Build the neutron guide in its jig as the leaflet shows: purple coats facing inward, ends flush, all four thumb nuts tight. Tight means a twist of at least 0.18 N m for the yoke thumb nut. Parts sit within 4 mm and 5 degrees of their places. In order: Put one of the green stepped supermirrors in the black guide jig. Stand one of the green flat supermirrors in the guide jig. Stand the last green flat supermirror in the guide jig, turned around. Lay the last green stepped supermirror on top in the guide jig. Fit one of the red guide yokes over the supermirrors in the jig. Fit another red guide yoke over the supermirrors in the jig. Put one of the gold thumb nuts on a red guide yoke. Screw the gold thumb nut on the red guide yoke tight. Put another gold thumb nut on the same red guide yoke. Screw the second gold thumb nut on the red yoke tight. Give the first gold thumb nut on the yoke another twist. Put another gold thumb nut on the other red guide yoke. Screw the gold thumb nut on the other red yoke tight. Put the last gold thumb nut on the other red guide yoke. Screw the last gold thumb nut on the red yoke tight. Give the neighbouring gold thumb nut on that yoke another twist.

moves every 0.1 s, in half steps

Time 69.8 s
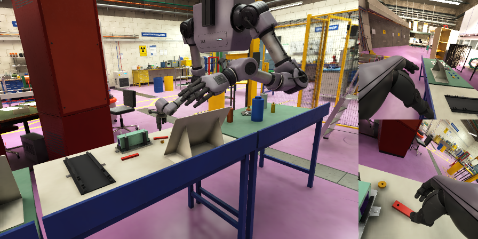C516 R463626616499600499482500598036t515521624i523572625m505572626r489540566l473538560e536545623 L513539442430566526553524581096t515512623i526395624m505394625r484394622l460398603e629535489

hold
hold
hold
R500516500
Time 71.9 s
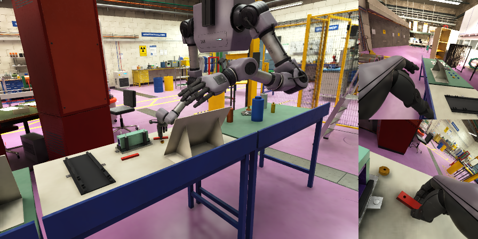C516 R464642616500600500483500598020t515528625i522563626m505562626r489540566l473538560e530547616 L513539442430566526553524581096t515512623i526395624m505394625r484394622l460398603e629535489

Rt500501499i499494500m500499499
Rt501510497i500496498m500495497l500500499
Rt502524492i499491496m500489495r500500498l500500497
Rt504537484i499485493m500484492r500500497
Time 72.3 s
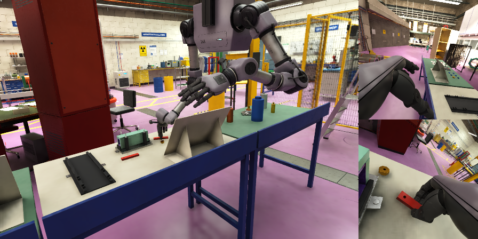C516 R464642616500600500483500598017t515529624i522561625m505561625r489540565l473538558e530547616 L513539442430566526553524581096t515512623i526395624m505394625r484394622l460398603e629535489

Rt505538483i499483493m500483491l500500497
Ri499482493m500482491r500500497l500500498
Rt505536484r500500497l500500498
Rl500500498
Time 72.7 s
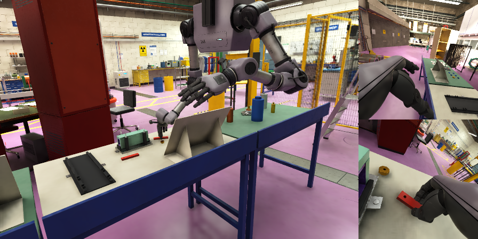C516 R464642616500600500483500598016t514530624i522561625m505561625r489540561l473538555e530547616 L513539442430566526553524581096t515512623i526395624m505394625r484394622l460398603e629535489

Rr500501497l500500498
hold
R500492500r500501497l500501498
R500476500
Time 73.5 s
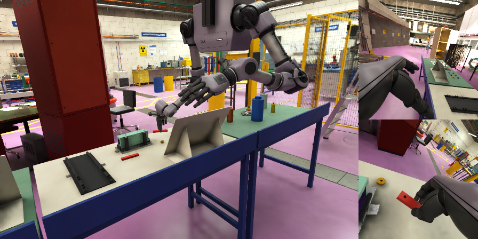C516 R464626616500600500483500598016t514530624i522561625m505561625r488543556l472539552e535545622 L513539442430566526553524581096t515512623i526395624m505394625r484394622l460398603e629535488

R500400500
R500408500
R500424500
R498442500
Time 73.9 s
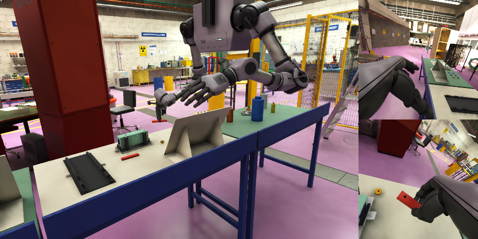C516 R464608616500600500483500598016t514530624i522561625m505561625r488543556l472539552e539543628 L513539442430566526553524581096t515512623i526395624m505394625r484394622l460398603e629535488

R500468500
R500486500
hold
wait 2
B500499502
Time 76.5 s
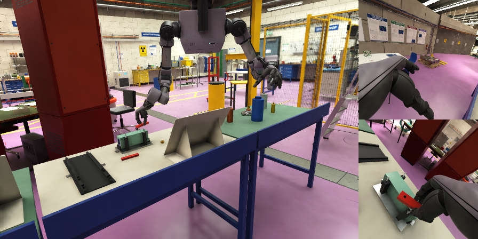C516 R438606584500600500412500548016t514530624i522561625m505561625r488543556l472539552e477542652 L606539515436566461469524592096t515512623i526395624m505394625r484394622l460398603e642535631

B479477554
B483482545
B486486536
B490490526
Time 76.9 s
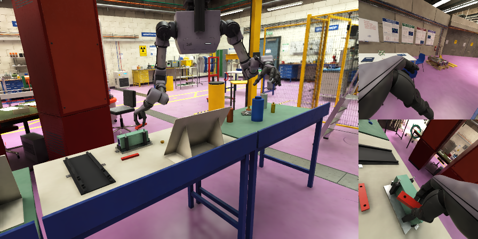C516 R437606579500600500407500536016t514530624i522561625m505561625r488543556l472539552e467542650 L612539531441566453458524587096t515512623i526395624m505394625r484394622l460398603e633535653

B494494516
hold
hold
Rt506536484l500501499
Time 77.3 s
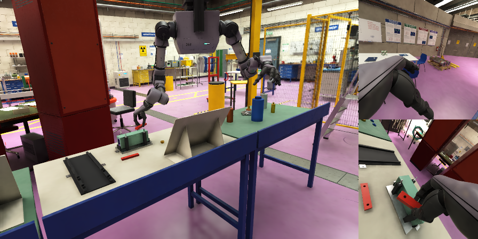C516 R437606578500600500406500535016t514530624i522561625m505561625r488543556l472539552e464542649 L613539533442566452456524587096t515512623i526395624m505394625r484394622l460398603e631535657

hold
hold
R494500500500494500500
R486500500500486500500
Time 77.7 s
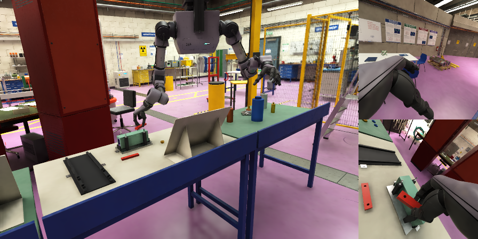C516 R436606578500600500405501532016t515530624i522561625m505561625r488543556l472540551e464542650 L613539533442566452456524587096t515512623i526395624m505394625r484394622l460398603e631535657

R474500499500476500500
R466500497500466500500
R454502495498454500500
R446502494498444500500
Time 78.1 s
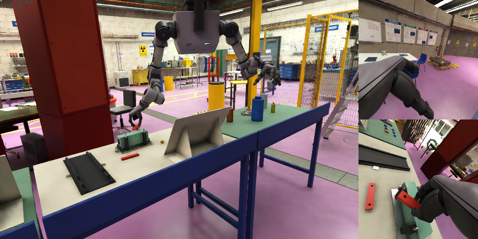C516 R429606577501600500400501505016t515530624i522561625m505561625r488543556l472540551e456538654 L613539533442566452456524587096t515512623i526395624m505394625r484394622l460398603e631535657

R436502494498436500500
R434502492498434500500
R436502492498436500500
R444502492498442500500
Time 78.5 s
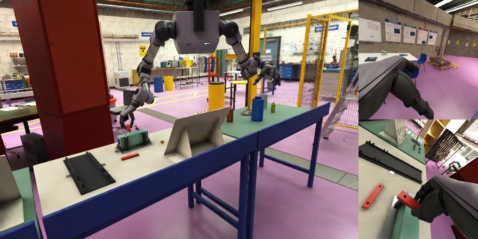C516 R416607575501600500408500461016t515530624i522561625m505561625r488543556l472540551e437526660 L613539533442566452456524587096t515512623i526395624m505394625r484394622l460398603e631535657

R454502493498450500500
R460502493498460500500
R472500495498472500500
R482500497500482500500
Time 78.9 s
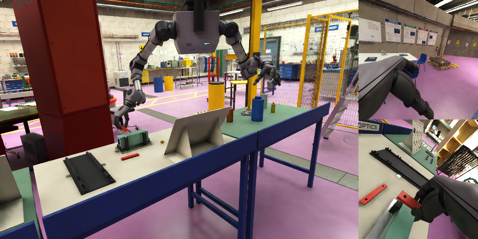C516 R409607574501600499421500438016t515530624i522561625m505561625r488543556l472540551e424516659 L613539533442566452456524587096t515512623i526395624m505394625r484394622l460398603e631535657

R492500498500492500500
hold
hold
hold
R500508502500498502500
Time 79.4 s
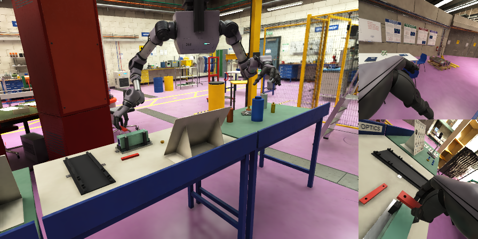C516 R408607574501600499423500437016t515530624i522561625m505561625r488543556l472540551e423515659 L613539533442566452456524587096t515512623i526395624m505394625r484394622l460398603e631535657

R500516504500496504500
R502518504
R500514500
R500512498
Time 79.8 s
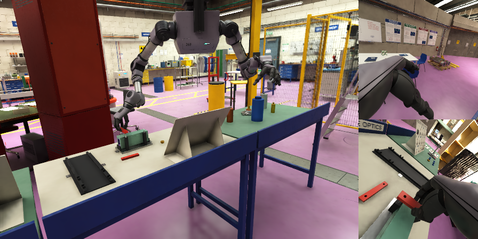C516 R408611574499600499424499435016t515530624i522561625m505561625r488543556l472540551e426518659 L613539533442566452456524587096t515512623i526395624m505394625r484394622l460398603e631535657

R500510500
Ri498481492m500483492
R500502500
hold
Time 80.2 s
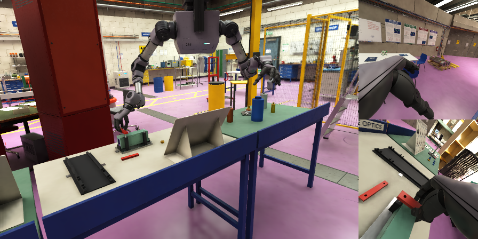C516 R408612574499600499424499435016t515530624i522561625m505561625r488543556l472540551e427519659 L613539533442566452456524587096t515512623i526395624m505394625r484394622l460398603e631535657

hold
R500508500
R500520500
R500524500
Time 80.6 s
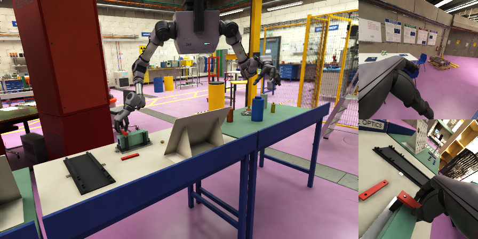C516 R408615574499600499424499435016t515530624i522561625m505561625r488543556l472540551e428521659 L613539533442566452456524587096t515512623i526395624m505394625r484394622l460398603e631535657

R500522500
R500518500
R500514500
R500508500
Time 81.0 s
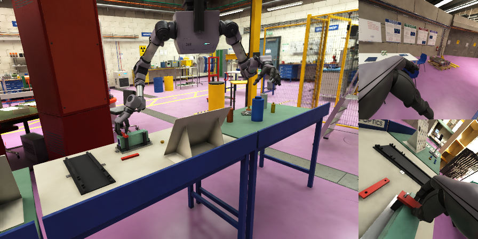C516 R408618574499600499424499435016t515530624i522561625m505561625r488543556l472540551e431524658 L613539533442566452456524587096t515512623i526395624m505394625r484394622l460398603e631535657

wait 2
R500504500t502519494i499490497m500491497
Rt501500500i500499500m500499500
Rt500499500i500501500m500501500
hold
Rt500499500i500501500m500501500
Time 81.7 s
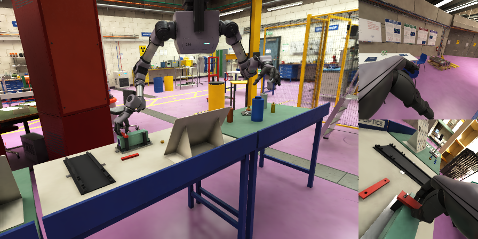C516 R408618574499600499424499435020t515528624i522564626m505563626r488543556l472540551e431524658 L613539533442566452456524587096t515512623i526395624m505394625r484394622l460398603e631535657

hold
Rt500495500i500504500m500505500
Rt500493500i501508499m500509499r500498504l500499504
Rt500492500m500509499r500499505
Ri500503500m500505499r500499505l500499504
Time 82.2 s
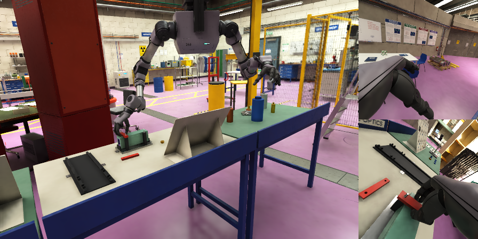C516 R408618574499600499424499435030t515525624i523570625m505571625r488541560l472539554e431524658 L613539533442566452456524587096t515512623i526395624m505394625r484394622l460398603e631535657

Rm500500501r500499505l500499504
Rt500496501m500498501r500499505l500499504
R500494502i500499500m500498500l500499503
R502478502500498500500t500498501l500499502
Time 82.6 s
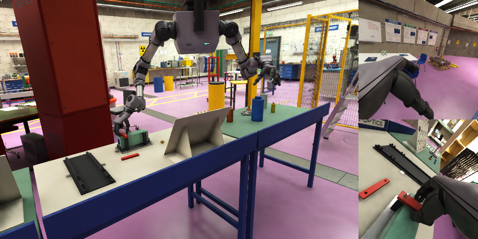C516 R408618574499600499424499435034t515521624i523570625m505570626r489540565l473538558e431523658 L613539533442566452456524587096t515512623i526395624m505394625r484394622l460398603e631535657

R502460496500492500500
R506448486500482500500i500501500m500501500
R513458474500468500500i500502500m500502500
R519480465500454500500m500502500
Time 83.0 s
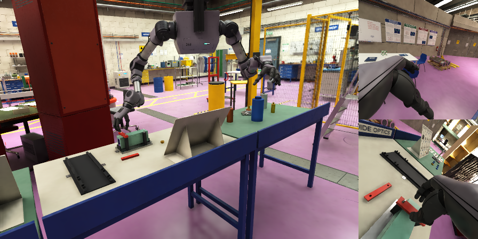C516 R409609572499600499432499426035t515521625i523571625m505571625r489540566l473537559e424516659 L613539533442566452456524587096t515512623i526395624m505394625r484394622l460398603e631535657

R523498457500442500500
R526504449500434500500
R526508447500432500500
R524516451500438498500
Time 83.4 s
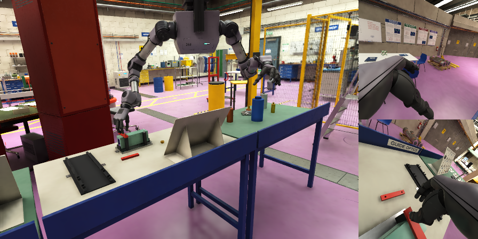C516 R414610562499600499470499404036t515521625i523572625m505572625r489540566l473537559e421517654 L613539533442566452456524587096t515512623i526395624m505394625r484394622l460398603e631535657

R521522455502440500500
R521528457502442500500
R521532459500444500500
R521538461500446500500
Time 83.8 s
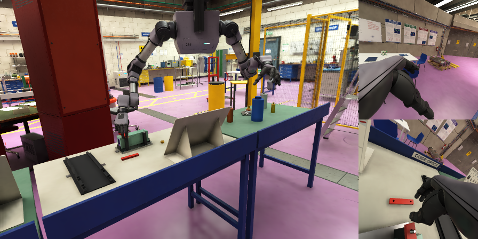C516 R419615553500600499511499401036t515521625i523572625m505572625r489540566l473537559e422522644 L613539533442566452456524587096t515512623i526395624m505394625r484394622l460398603e631535657

R521540461502446500500
R521540461502448500500
R519534465500454500500
R515528474500464500500
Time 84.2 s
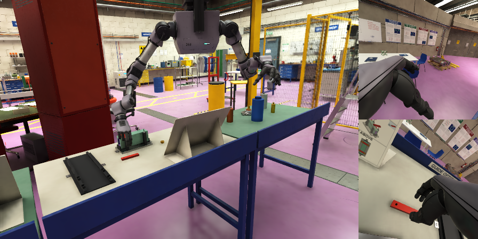C516 R423623545500600500545500410036t515521625i523572625m505572625r489540566l473537559e425528630 L613539533442566452456524587096t515512623i526395624m505394625r484394622l460398603e631535657

R511518484500476500500
R506512490502484500500
hold
R500502498
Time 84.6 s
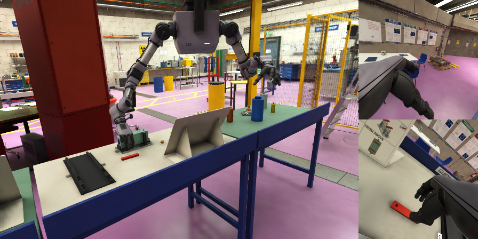C516 R424626542500600500556500417036t515521625i523572625m505572625r489540566l473537559e427531624 L613539533442566452456524587096t515512623i526395624m505394625r484394622l460398603e631535657

hold
hold
R498514500
R498530502
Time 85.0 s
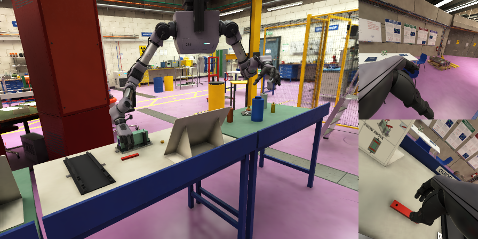C516 R424628542500600500556500417036t515521625i523572625m505572625r489540566l473537559e427531624 L613539533442566452456524587096t515512623i526395624m505394625r484394622l460398603e631535657

R498546502
R498552500498502498500
R498550500
R498540500500500500500
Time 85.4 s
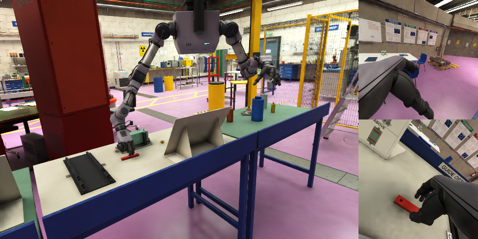C516 R424638542501600499555499416036t515521625i523572625m505572625r489540566l473537559e433535616 L613539533442566452456524587096t515512623i526395624m505394625r484394622l460398603e631535657

R498530500
R500524500
R500516500
hold
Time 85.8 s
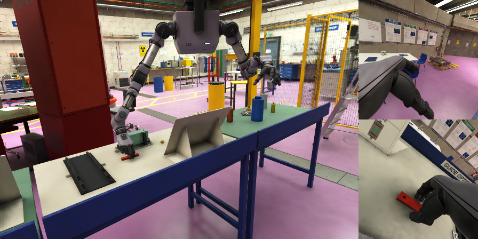C516 R424642542500600500555499417036t515521625i523572625m505572625r489540566l473537559e436536610 L613539533442566452456524587096t515512623i526395624m505394625r484394622l460398603e631535657

hold
Rt500503500i500499500m500499500
Rt500507500i500495500m500495500
hold
Rt500506500i500495500m500495500
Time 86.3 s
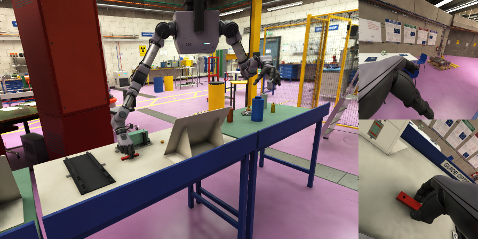C516 R424642542500600500555500417027t515526625i522568625m505568625r489540566l473537559e436536610 L613539533442566452456524587096t515512623i526395624m505394625r484394622l460398603e631535657

Rt500506500i500495500m500495500
Ri500495500m500495500
Ri500495500m500495500
Rt501508498i500497499m500497499
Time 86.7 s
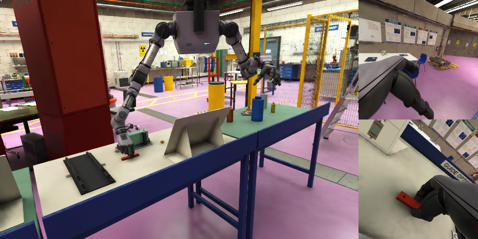C516 R424642542500600500555500417019t515529625i522563626m505563626r489540566l473537559e436536610 L613539533442566452456524587096t515512623i526395624m505394625r484394622l460398603e631535657

Rt502522492i499491497m500492496r500500498l500500498
Rt504534485i499485494m500486493r500500497
Rt504536483i499482493m500484492r500500497l500500497
Ri498481493m500482492r500500497
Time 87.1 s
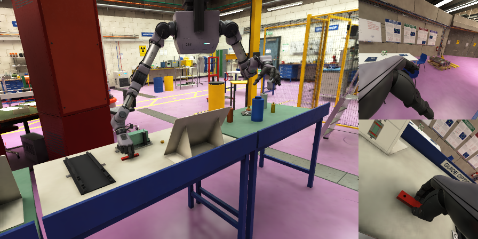C516 R424642543500600500555500417016t514533624i522564625m505564625r489540563l473538557e436536610 L613539533442566452456524587096t515512623i526395624m505394625r484394622l460398603e631535657

Rr500500497l500500498
Rr500500497l500500498
Rr500500497l500500498
R500498500
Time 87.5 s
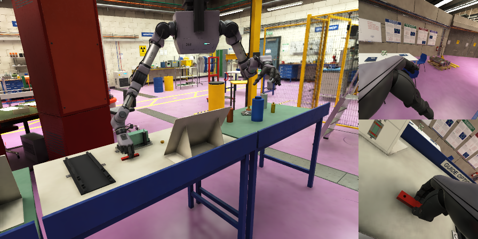C516 R424642542500600500555500417016t514533624i522564625m505564625r489540559l473538554e436536610 L613539533442566452456524587096t515512623i526395624m505394625r484394622l460398603e631535657

R500484500t506534484m500482491r500501497l500501498
R498464500
R498438502
R500418504500498500500r500501499l500501498
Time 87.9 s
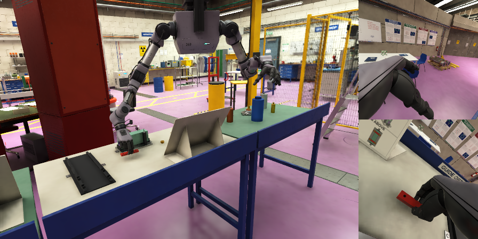C516 R423633543500600500555500417016t515533624i522564625m505563625r488541556l473538552e432534617 L613539533442566452456524587096t515512623i526395624m505394625r484394622l460398603e631535657

R503418516500486500500
R507430530500472498500
R510452548500456498500
R510470560500444498500
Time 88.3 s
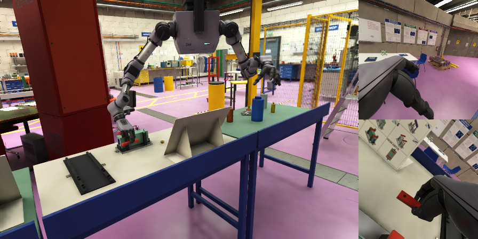C516 R425620550500600500573500431016t515533624i522564625m505563625r488542556l472539551e421525628 L613539533442566452456524587096t515512623i526395624m505394625r484394622l460398603e631535657

R512478566500438496500
R514478570500434496500
R512478572500432498500
R512478572502432498500
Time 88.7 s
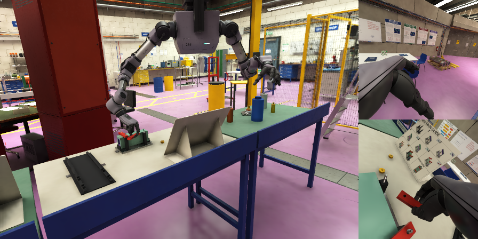C516 R428616564501600500596499471016t515533624i522564625m505563625r488542556l472539551e415518630 L613539533442566452456524587096t515512623i526395624m505394625r484394622l460398603e631535657

R514476572502430498500
R514476572502430498500
R514478574502432498500
R512478570502434498500
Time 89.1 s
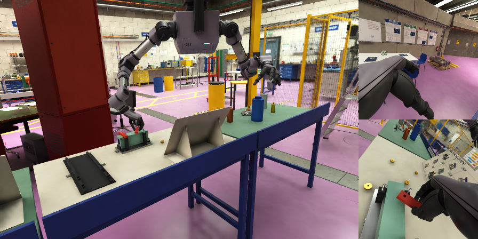C516 R431611579501600501598499518016t515533624i522564625m505563625r488542556l472539551e411514633 L613539533442566452456524587096t515512623i526395624m505394625r484394622l460398603e631535657

R510480566502438498500
R510482558502444498500
R508484548502454498500
R507488538502464498500
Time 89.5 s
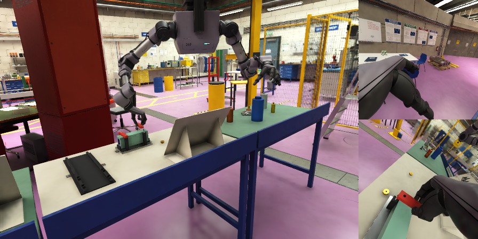C516 R433608590501600502585498552016t515533624i522564625m505563625r488542556l472539551e410512637 L613539533442566452456524587096t515512623i526395624m505394625r484394622l460398603e631535657

R505492528502474500500
R503494518502482500500
R502498508
hold
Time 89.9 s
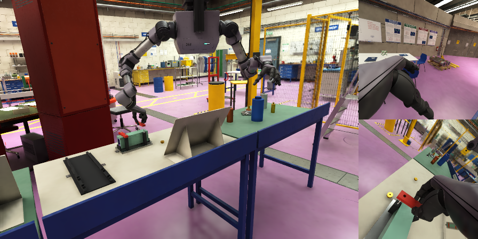C516 R433607594501600503579497561016t515533624i522564625m505563625r488542556l472539551e411512638 L613539533442566452456524587096t515512623i526395624m505394625r484394622l460398603e631535657

hold
hold
R500508500500498502500
R502516498500496502500
R504518498500496502500
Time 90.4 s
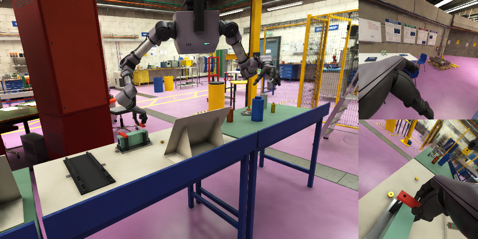C516 R433609594500600503578498562016t515533624i522564625m505563625r488542556l472539551e413514639 L613539533442566452456524587096t515512623i526395624m505394625r484394622l460398603e631535657

R502514498
R500512502
R500510500
R500506500
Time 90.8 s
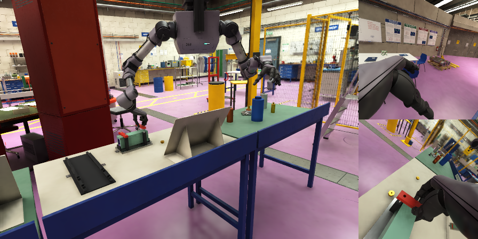C516 R434611594500600503578498563016t515533624i522564625m505564625r488542556l472539551e416518639 L613539533442566452456524587096t515512623i526395624m505394625r484394622l460398603e631535657

hold
R500502500
hold
R500500500
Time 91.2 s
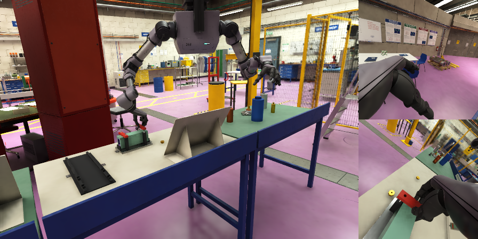C516 R434612593500600503578498563016t515533624i522564625m505564625r488542556l472539551e416518639 L613539533442566452456524587096t515512623i526395624m505394625r484394622l460398603e631535657

R498498498
R498496498
R500496496
R502496498
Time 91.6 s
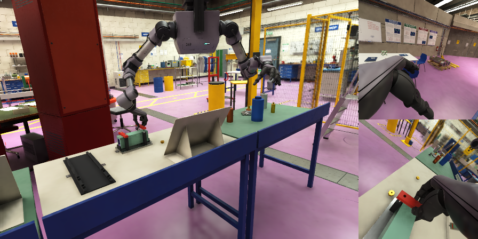C516 R434611593500600503578498563016t515533624i522564625m505564625r488542556l472539551e416518639 L613539533442566452456524587096t515512623i526395624m505394625r484394622l460398603e631535657

hold
R502500502
hold
R500500504
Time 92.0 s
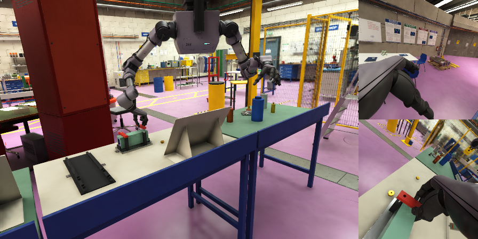C516 R434611593500600503578498563016t515533624i522564625m505563625r488542556l472539551e416518639 L613539533442566452456524587096t515512623i526395624m505394625r484394622l460398603e631535657

hold
R498498502
R498500500
R496500500
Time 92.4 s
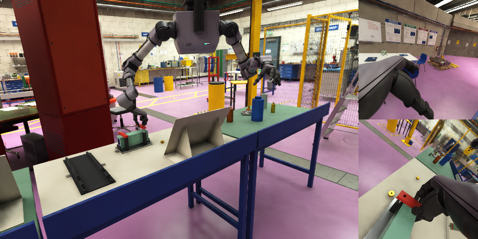C516 R434611594500600503578498563016t515533624i522564625m505563625r488542556l472539551e416517640 L613539533442566452456524587096t515512623i526395624m505394625r484394622l460398603e631535657

R496500500
R496500498
R498500496t504534484i498480492r500501500l500501500
hold
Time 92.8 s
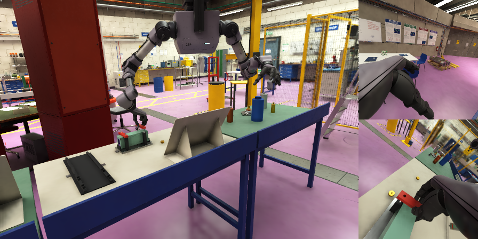C516 R433611594500600503578498563016t515533624i522564625m505564625r488542556l472539551e415517639 L613539533442566452456524587096t515512623i526395624m505394625r484394622l460398603e631535657

R500500496
R502500496
hold
R504500500
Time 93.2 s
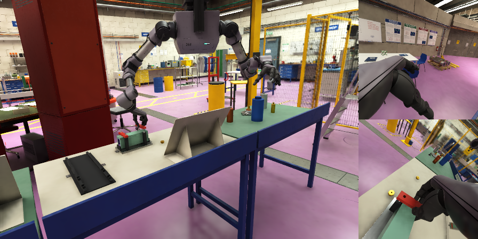C516 R434611593500600503578498563016t514533624i522563625m505564625r488543556l472540551e416518639 L613539533442566452456524587096t515512623i526395624m505394625r484394622l460398603e631535657

hold
R504502502
R500504502
R498504502
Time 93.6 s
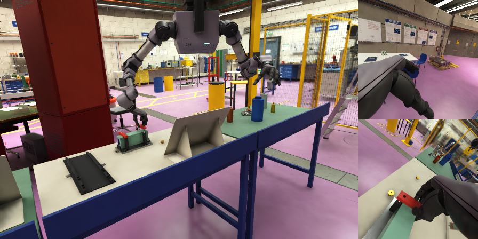C516 R434611593500600503578498563016t514533624i522563625m505563625r488543556l472540551e416518639 L613539533442566452456524587096t515512623i526395624m505394625r484394622l460398603e631535657

hold
R498502500
hold
hold
